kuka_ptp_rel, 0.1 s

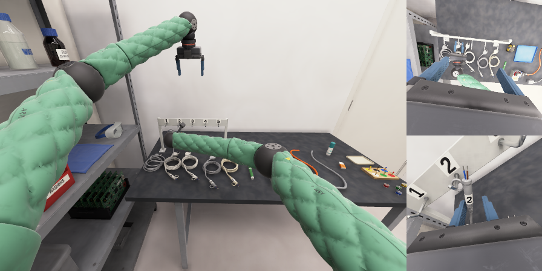R joints 83 -6 -97 60 12 -58 -70, 1040 313 157, 94 12 -31, 1 -95 -32, 36. L joints 109 24 -82 55 89 -103 31, 1010 212 535, 20 0 -98, 0 -100 0, 110. Torso joints 632. Camera 158 18 620, 88 13 -46, 15 -99 0

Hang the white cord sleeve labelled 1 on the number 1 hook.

R: PTP_REL {A1 0.04, A2 0.24, A3 0.03, A4 0.66, A5 -0.04, A6 -0.42, A7 0.07}
